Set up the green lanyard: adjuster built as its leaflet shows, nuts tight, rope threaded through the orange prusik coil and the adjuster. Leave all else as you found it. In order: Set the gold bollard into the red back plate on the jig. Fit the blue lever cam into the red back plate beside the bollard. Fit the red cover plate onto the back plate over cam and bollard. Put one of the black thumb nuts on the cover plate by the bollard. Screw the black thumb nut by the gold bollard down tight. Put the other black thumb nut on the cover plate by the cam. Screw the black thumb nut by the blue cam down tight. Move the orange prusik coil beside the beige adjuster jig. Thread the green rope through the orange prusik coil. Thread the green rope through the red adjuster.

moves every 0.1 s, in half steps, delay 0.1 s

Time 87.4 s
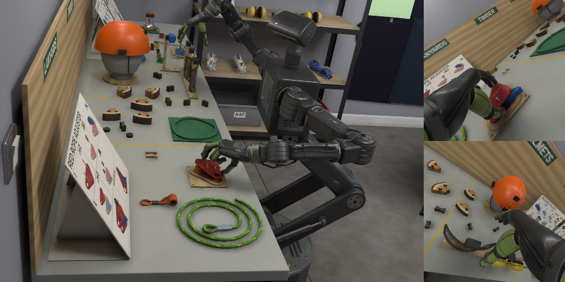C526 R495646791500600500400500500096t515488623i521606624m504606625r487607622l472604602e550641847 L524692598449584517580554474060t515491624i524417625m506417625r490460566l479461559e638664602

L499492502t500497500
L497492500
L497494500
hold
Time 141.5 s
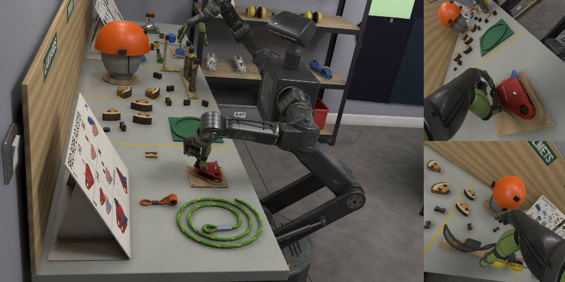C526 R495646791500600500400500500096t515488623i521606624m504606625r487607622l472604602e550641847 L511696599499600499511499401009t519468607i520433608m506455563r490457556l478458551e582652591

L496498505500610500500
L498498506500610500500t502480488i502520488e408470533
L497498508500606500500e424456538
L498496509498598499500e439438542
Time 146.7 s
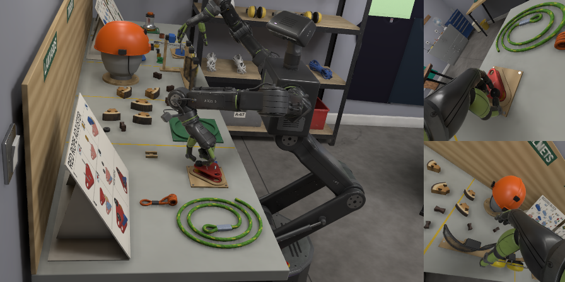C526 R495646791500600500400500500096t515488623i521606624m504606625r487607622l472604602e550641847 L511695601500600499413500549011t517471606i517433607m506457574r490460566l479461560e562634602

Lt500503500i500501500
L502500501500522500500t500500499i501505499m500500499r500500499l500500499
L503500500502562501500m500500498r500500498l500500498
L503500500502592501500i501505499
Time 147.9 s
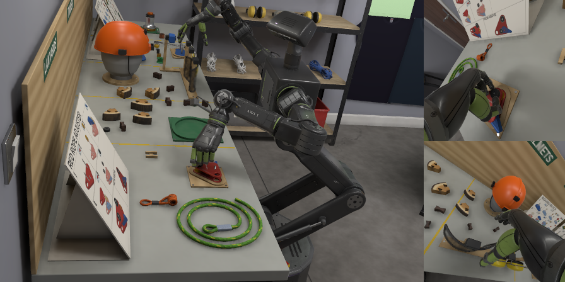C526 R495646791500600500400500500096t515488623i521606624m504606625r487607622l472604602e550641847 L512695600501600500561500579009t517470606i518435607m507457570r490459563l479460556e597660590

L498500499500604503500i501508497m500500499
L498500499500604503500t501493497m500500499l500500499
L498500499500604503500t501492497i502509496m500500499r499500499
L498498499500580503500
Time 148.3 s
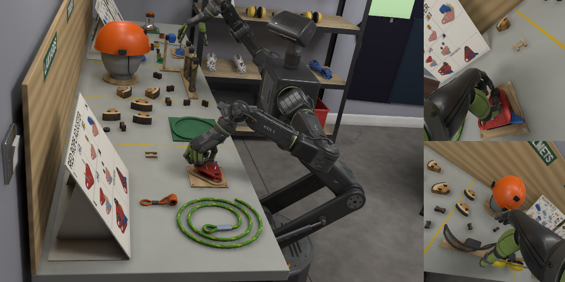C526 R495646791500600500400500500096t515488623i521606624m504606625r487607622l472604602e550641847 L512695599501600500599499514009t517470606i518436608m507457569r490459562l478460556e607670591

L500498500500540503500t501490496i502511496m500500499r500499499l500499499
Li502511495m500500498r500499499
Lt501488495i502512495r500499498
L500500500i502512494l501500499
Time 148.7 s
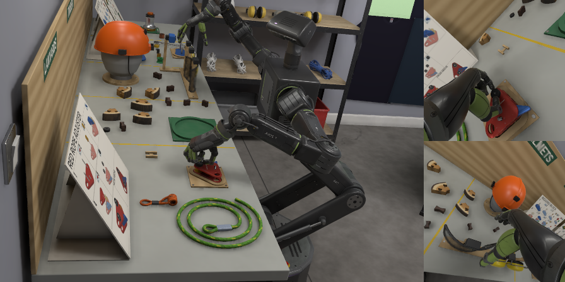C526 R495646791500600500400500500096t515488623i521606624m504606625r487607622l472604602e550641847 L511695599500600500600500497009t518470606i518436608m507456568r490458561l478460555e607670591

Lt501487494i502513494m500499499
L501500498i502513493m500499499r500500499l500500499
L501500498500510500500t501486493i502514493m500499498r500500499l500499499
L501500498499528502500t501485493r500499498
L500500500499540502500i503515492l500499499
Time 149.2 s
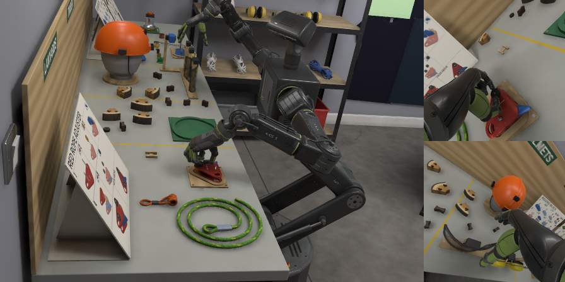C526 R495646791500600500400500500096t515488623i521606624m504606625r487607622l472604602e550641847 L512695599500600500600500494010t518470606i518436608m507456566r490458559l478459554e607670591

L500498500500546500500t501484492i503516492m500500499l500500499
L498498499500546500500i503516491m500500498r500500499l500500499
L498498499499546502500t502483492i503517491r500500499l500500499
L500498500500546503500
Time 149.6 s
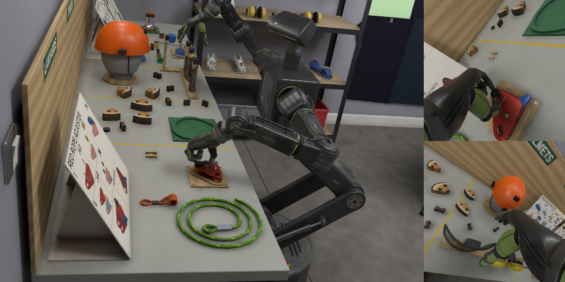C526 R495646791500600500400500500096t515488623i521606624m504606625r487607622l472604602e550641847 L511695599500600500592499460010t517470606i517436608m507455564r490458557l478459552e604666590

L500498500502546501500r500499499
L500498500500546500500
L500498500499546502500
L500498500499546502500t501485492i503516491l501500499
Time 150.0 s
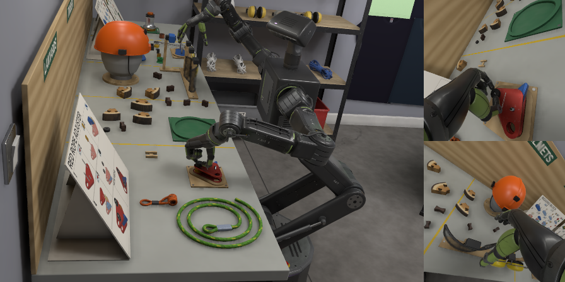C526 R495646791500600500400500500096t515488623i521606624m504606625r487607622l472604602e550641847 L511696599500600500573499431009t518470607i517436609m507455563r490457556l478458552e598661590

L500498500500546500500
L498496499500534500500
L498498499500516500500
L500498500
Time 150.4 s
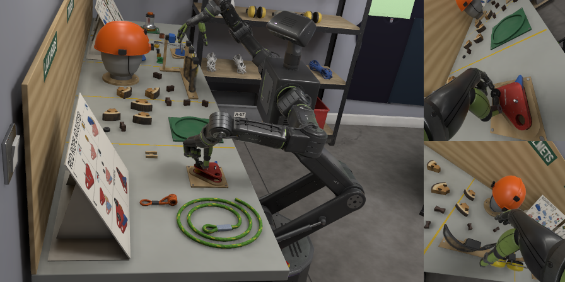C526 R495646791500600500400500500096t515488623i521606624m504606625r487607622l472604602e550641847 L511696599500600500551500414009t518470607i517436608m507455563r490457556l478458551e593657590

L500498500500500500500
hold
hold
hold
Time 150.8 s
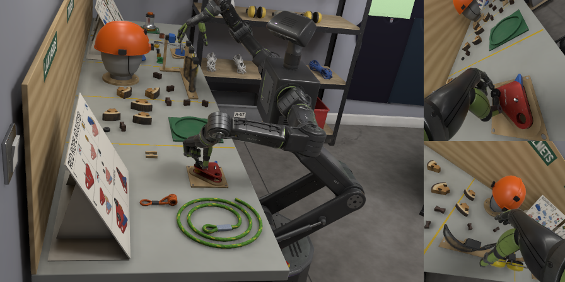C526 R495646791500600500400500500096t515488623i521606624m504606625r487607622l472604602e550641847 L511696599500600500550500414009t518470607i517436608m507455563r490457556l478458551e592657590

L500498500500520500500
L500498500499538502500
L498498499499546502500
L497498500500546500500
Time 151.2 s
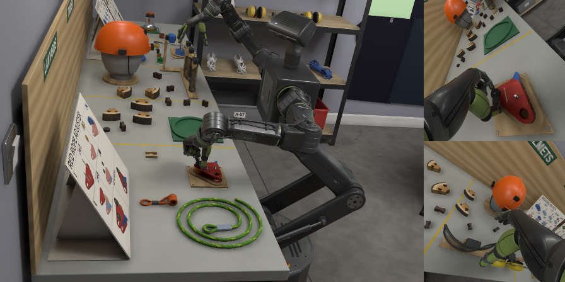C526 R495646791500600500400500500096t515488623i521606624m504606625r487607622l472604602e550641847 L511696599500600500530500405009t518470607i517436608m507455563r490457556l478458551e587654590

L497498500500546500500
L497498500499548502500
L499498502499548502500
L499498502500544500500
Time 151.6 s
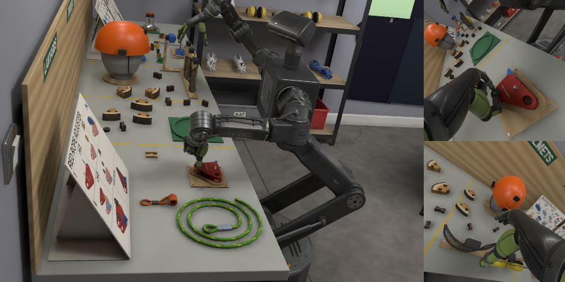C526 R495646791500600500400500500096t515488623i521606624m504606625r487607622l472604602e550641847 L511696599500600500495500400009t518470607i517436608m507455563r490457556l478458551e577650592

L500498500500528500500
hold
hold
L500498500497518500500
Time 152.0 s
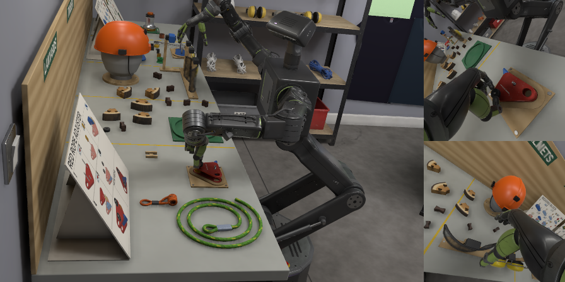C526 R495646791500600500400500500096t515488623i521606624m504606625r487607622l472604602e550641847 L511696599500600500483500401009t518470607i517436608m507455563r490457556l478458551e574649593

L499498502497538500500
L499498502500546500500
L497498500500548500500e462486517
L499498502499548502500
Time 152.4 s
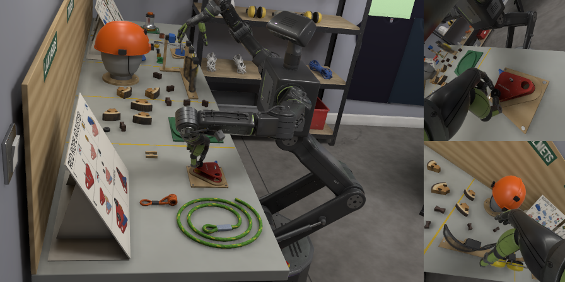C526 R495646791500600500400500500096t515488623i521606624m504606625r487607622l472604602e550641847 L511696600500600500454500411009t518470607i517436608m507455563r490457556l478458551e567648596

L498498503499548502500e468484516
L499498502497548500500e468472519
L499498502497544500500e474464521
L499498502500526500500
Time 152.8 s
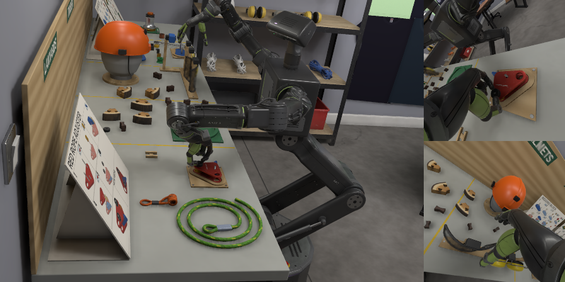C526 R495646791500600500400500500096t515488623i521606624m504606625r487607622l472604602e550641847 L511696600500600500427500432009t518470607i517436608m507455563r490457556l478458551e562642599

L497498500500510500500
hold
hold
L500498500500500500500
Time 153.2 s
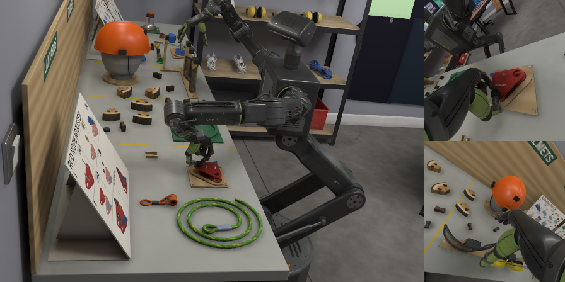C526 R495646791500600500400500500096t515488623i521606624m504606625r487607622l472604602e550641847 L511695600500600500424500435009t518470607i517436608m507455563r490457556l478458551e561642600

hold
hold
hold
L502498501500500500500
hold
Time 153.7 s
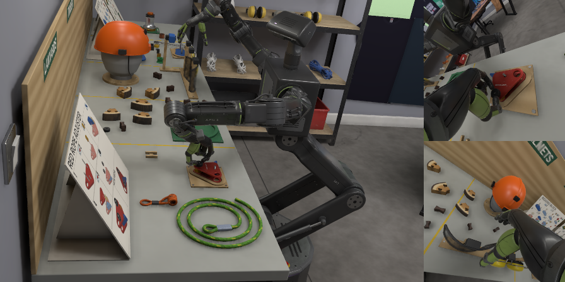C526 R495646791500600500400500500096t515488623i521606624m504606625r487607622l472604602e550641847 L511695600500600501424501436009t518470607i517436608m507455563r490457556l478458551e561642600

L500498500
hold
Lt500485492i503515492
Lt500493497i502508497
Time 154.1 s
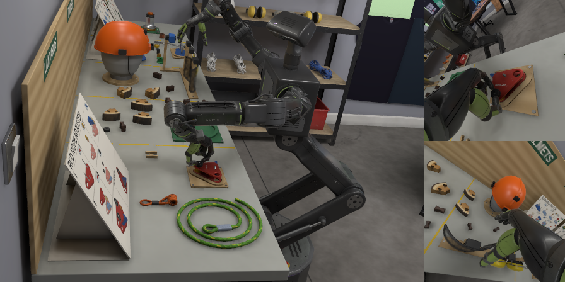C526 R495646791500600500400500500096t515488623i521606624m504606625r487607622l472604602e550641847 L511696600500600501424501436009t518470607i517436608m507455563r490457556l478458551e561642600

L497498500497500500500t500501500i500500501
Lt500503500i499498500
Lt500505501i499496500
Lt499506501i499494499m500501503r500502502l500501501
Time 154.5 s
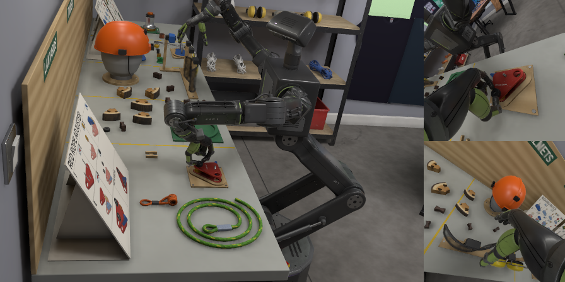C526 R495646791500600500400500500096t515488623i521606624m504606625r487607622l472604602e550641847 L511695600500600500424500436012t517471607i517434609m507455563r490457556l478458551e561642600

Lt499504500m500500506r500501503l500501503
Li500498499m500500506r500502507l500502506
Lm500500506
L502496501m500501505r500501503l500501502
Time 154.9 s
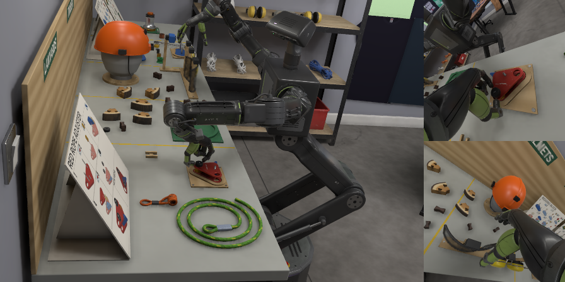C526 R495646791500600500400500500096t515488623i521606624m504606625r487607622l472604602e550641847 L510696600500600500424500436019t517476607i517429608m507456568r490458560l478460554e561642600

L502494501m500501504r500500502l500500502
L503494500500472500500r500500502
L501496498500432500500l501501502
L502498497500406500500r500500502l501500502e559532467
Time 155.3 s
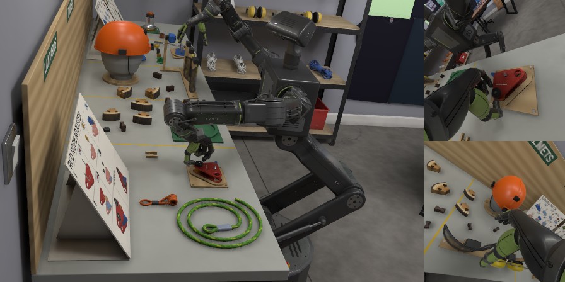C526 R494646791500600500400500500096t515488623i521606624m504606625r487607622l472604602e550641847 L511695600500600499434500425018t516476607i517429608m507457574r490459564l478461558e564643598

L504498495501398498500r500501501
L505498496501396498500
L504496498500396500500
L504496498500396500500
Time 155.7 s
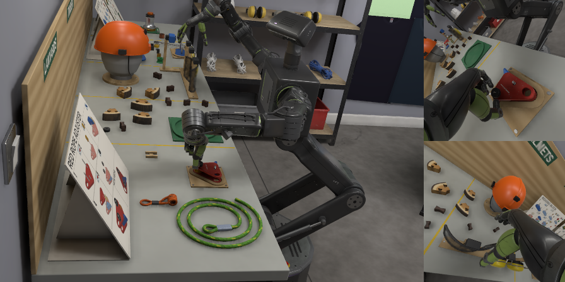C526 R495646791500600500400500500096t515488623i521606624m504606625r487607622l472604602e550641847 L511695599501600499503499400018t516476607i517429608m507457574r490460566l479461559e582651591

L503498500500398500500
L504500501501398498500
L504500501501396498500
L503498502500396500500
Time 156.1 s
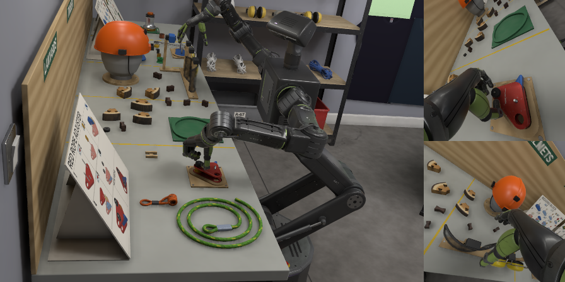C526 R495646791500600500400500500096t515488623i521606624m504606625r487607622l472604602e550641847 L511695598501600499571499430018t516476607i517429608m507457574r490460566l479461559e600662590

L503498502500396500500e551544508
L502500504501396498500
L500500503501398498500
L500500503500398497500
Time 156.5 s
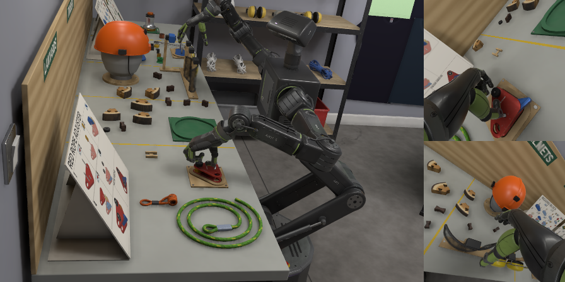C526 R495646791500600500400500500096t515488623i521606624m504606625r487607622l472604602e550641847 L512695599500600500599500489018t516476607i517429608m507457574r490460566l479461559e607668591

L500500503498398499500
L499500502498396499500
L498500503500394497500
L498498503500394497500
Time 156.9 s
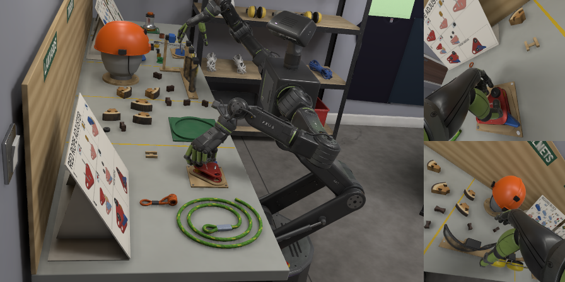C526 R495646791500600500400500500096t515488623i521606624m504606625r487607622l472604602e550641847 L512695599500600500575500567018t516476607i517429608m507457574r490460566l479461559e600662590

L499498504500396497500e405440507
L499498504498396496500
L499496502498394496500
L499500504501396496500e410444527
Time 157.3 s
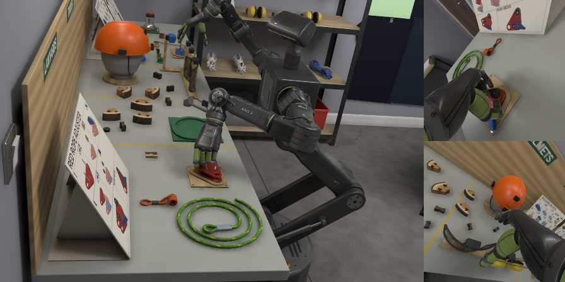C526 R495646791500600500400500500096t515488623i521606624m504606625r487607622l472604602e550641847 L512695600499600500508500600018t516476607i517429608m507457574r490460566l479461559e580650592

L499498504501396496500
L499496502500418497500
L499500502498458499500e471466518
hold
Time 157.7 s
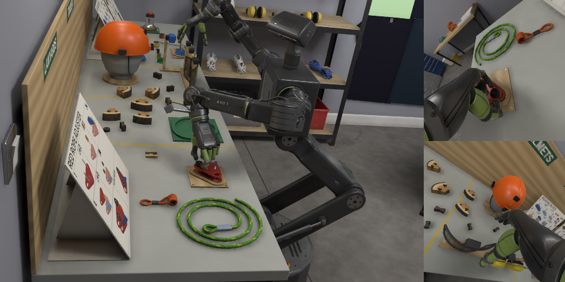C526 R495646791500600500400500500096t515488623i521606624m504606625r487607622l472604602e550641847 L511695601500600500449500586018t516476607i517429608m507457574r490460566l479461559e570641596

hold
hold
hold
L502500501
Lt501495499i501505500
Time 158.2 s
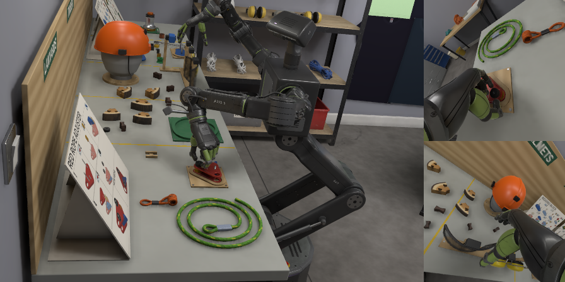C526 R495646791500600500400500500096t515488623i521606624m504606625r487607622l472604602e550641847 L511696601500600499445500583018t516476607i517429608m507457574r490460566l479461559e568640597

hold
Lt501496500
Li499500500
L502498501t500499500
